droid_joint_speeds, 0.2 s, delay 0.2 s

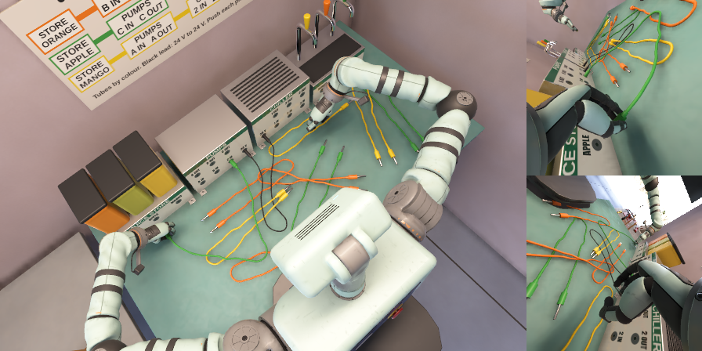R joints 43 86 -28 107 144 -83 -42, 445 -303 147, 12 1 -99, 1 100 1, 13, tips 15 22 91, 14 57 92, 5 37 62. L joints 72 76 -75 90 145 -62 -63, 515 271 51, 12 -1 -99, 0 100 -1, 9, tips 13 -28 104, 19 -50 105, 4 -50 106. Torso joints 213. Base. Camera 54 115 1104, 36 -17 -92, -64 -76 -10

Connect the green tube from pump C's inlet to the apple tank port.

[0.00, 0.00, 0.00, 0.00, 0.00, 0.00, 0.00, 0.84, 0.000, 0.000, 0.000, 0.000, 0.000, 0.000, 0.000, 0.000, 0.000, 0.00, -0.01, 0.00, -0.02, 0.00, -0.01, 0.00, 1.00, 0.000, 0.000, 0.000, 0.000, 0.000, 0.000, 0.000, 0.000, 0.000, 0.001, 0.000, 0.000, 0.00]
